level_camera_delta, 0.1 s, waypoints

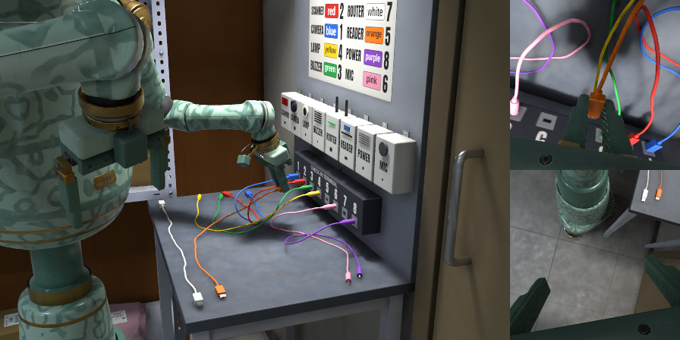R -176 229 628, -12 93 34, 72 -15 68, 110. L 65 455 1313, 31 93 20, -48 -3 88, 16. Base. Camera 1394, 0 30 95, 100 2 0

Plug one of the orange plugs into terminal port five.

R500501500500499500500 L555523472499523499484 B500500500
